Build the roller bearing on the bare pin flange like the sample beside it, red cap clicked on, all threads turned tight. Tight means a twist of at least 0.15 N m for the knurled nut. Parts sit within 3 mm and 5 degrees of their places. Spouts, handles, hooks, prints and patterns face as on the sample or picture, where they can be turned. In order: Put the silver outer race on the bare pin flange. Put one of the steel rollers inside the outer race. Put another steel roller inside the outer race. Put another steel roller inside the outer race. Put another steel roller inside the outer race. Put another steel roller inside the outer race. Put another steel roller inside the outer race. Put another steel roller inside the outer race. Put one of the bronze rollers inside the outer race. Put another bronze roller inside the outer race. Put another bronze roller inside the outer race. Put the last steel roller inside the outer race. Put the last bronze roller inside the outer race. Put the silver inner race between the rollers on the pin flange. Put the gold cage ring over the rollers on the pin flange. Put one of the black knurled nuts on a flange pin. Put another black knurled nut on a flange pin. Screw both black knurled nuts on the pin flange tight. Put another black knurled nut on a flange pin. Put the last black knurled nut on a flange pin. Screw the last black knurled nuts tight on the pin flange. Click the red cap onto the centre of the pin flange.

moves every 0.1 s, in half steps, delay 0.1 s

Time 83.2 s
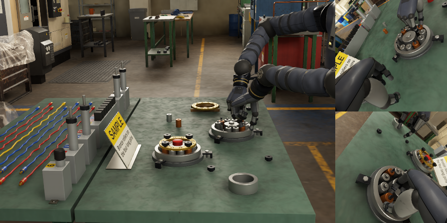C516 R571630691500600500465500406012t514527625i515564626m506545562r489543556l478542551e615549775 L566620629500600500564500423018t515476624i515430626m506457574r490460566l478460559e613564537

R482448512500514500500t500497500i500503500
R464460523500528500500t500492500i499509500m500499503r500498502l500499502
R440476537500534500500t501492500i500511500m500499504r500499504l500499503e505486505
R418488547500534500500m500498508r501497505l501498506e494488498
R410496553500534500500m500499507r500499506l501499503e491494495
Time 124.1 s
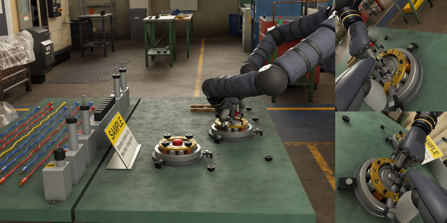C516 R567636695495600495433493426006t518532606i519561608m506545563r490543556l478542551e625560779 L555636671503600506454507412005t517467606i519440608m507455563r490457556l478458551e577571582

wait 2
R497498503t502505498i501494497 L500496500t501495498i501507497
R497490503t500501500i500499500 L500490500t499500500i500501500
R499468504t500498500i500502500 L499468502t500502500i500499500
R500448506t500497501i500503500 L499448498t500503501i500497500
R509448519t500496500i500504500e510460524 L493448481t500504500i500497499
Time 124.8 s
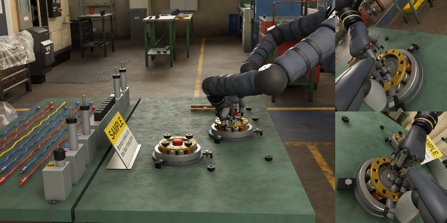C516 R566630696495600495433492426009t518530607i519563608m506545563r490543556l478542551e625557780 L554630671503600506454507412008t517469607i519439609m507455563r490457556l478458551e576568580

R521462535t500495501i499506500m500499505r500499502l500498504e522462531 L483462464t500506500i499492499m500501504r500500503l501501503
R523468544t500496499m500498507r500498506l500499503 L477468458t500504500i499494499m500502507r500501504
R520470541i499503499m500498508r500499504l501498506 L478470460t500502499m500502508r500502507l501502506
R512482524m500500506r500499503l500499503 L486482475i499499500m500500506l500501503
R506494508t499500500i499500500m500501504r500500502l500500503 L496494493m500499504r500500504
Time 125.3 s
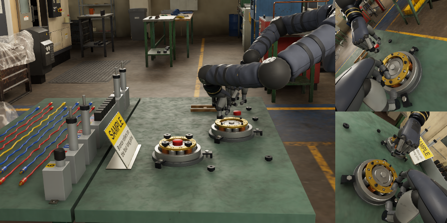C516 R571622705494600495433493426016t518525607i518569608m506542571r490541561l479540555e632549788 L550621662502600506454507412015t517475607i518431608m507457570r490459561l479460555e577563574

Rl500500502 Lm500499503r500500502l500500502
Rr500500502 Lr500500502
Rm500500501r500500502
R500500500r500500502l500500501 Lt500502504i499496506r500500501
Rr500500502 Lt500512514i497485515l501501501
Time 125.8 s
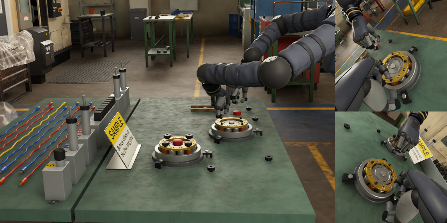C516 R571621705495600495433493426016t517525607i517569608m506543574r490541564l478540558e632549788 L550621661503600506453507412016t517475606i517431608m507456574r490459565l478461558e577563574

Lt502525518i498472516r500500501
Rr500499501l501500501 Lt501531513i500469509l501500501
Rr500499501 Lt498525504l500500501
R500500500l501499501 Lt497513499
Lt497506498
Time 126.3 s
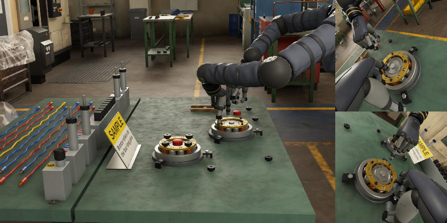C516 R571621705495600495433493426016t517525607i517569608m506543574r490540566l479539560e632549788 L550621661503600506453506412068t517509624i516396624m507456574r490459566l479461559e577563574

hold
hold
Ri500501501
Rt501495507i498507509
Rt502483516i498521516
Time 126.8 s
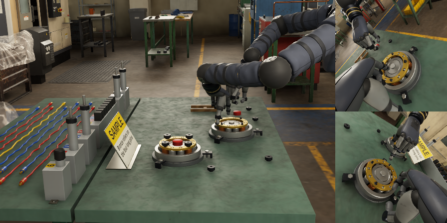C516 R571621705495600495433493426018t517524608i516571611m506543574r490540566l479539560e632549788 L550621661503600506453506412071t515512623i516396624m507456574r490459566l478461559e577563574

Rt499470517i498528515
Rt500471510i500528506
Rt498479501
Rt498490498
hold
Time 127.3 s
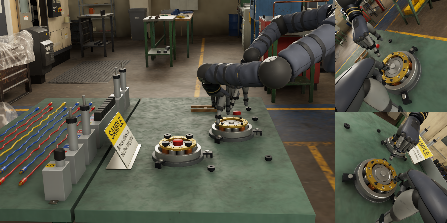C516 R571621705495600495433493426070t516489624i515605624m506543574r490540566l479539560e632549788 L550621661503600506453506412071t515512623i516396624m507456574r490459566l478461559e577563574

hold
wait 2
R514500539500502500500t500510502i500492502 L522500465498484499500t500486502i500508501
R527500580501504498500t500514502i500489502 L547500430498468499500t500482502i500512501e553468409
R537498598502504499500t500514501i500488501 L562498414498462501500i500512500
R538498600502504499500t500509500i500489500 L565496410498462501500t500489500
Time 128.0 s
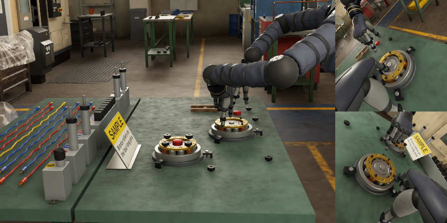C516 R576622719495600496431494428055t515499624i515594626m506543574r490540566l479539560e643545795 L558621649501600505471505404049t515496625i516409626m507456574r490459566l478461559e587558559

R536498602502504499500i500490500e574468533 L564498408498462499500t499489500i499508499
R533500603501504496500i500489500 L561502409496464499500t499489500i499512500
R533500603501504496500t500501498i500489500 L561506411496464499500t500499500i500503501
R535502604502504499500t500508500i500496500 L560512413498462499500t501493499i501508500m500500499r500500499l500499499
R535504604502504499500t500511500i500495500 L557528416498462499500t500499500i500505500m499500500r500501500l501500500
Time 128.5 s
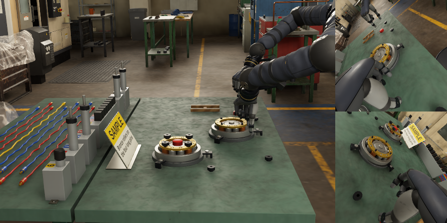C516 R586621748497600498428496431040t515506625i515579626m506543574r490540566l479539560e665539803 L575623624500600503507503400034t515486625i515418626m507456574r490459566l478461559e611539539

R534510599503504497500t500511500 L550546427496464499500i500504500
R527520580t500500499i500495500 L531552450496470499500t500498500i500504500
R518530561502502499500t500506499i501489498m500500498r500501498l500501498 L511552474498476501500t501489498i501511498m500500498r500500498l500499498
R514534552502502499500t500499500i500499500m499500500r500501500l500501500 L504552487498478501500t500498499i500504499m501500500r500499500l500499500
R513546543501502498500t500508500i500496499m500500499r500500499l500500499e498508499 L504536493498484499500t500502500i499498500l500500501
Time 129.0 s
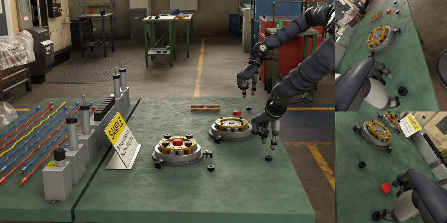C516 R592626767498600499426498433027t515515624i516571625m506543573r490540565l479539559e677541804 L582635612499600500533500405021t515479624i516429625m506456573r490460565l479461558e616534536

R512568532501504498500t500501500i499506500m500500501r500500501l500500501 L505514497i499494501r500500501
R507558521502504499500t500501500i500504500 Lm500500501
R502528507m500500501
hold
L498500499
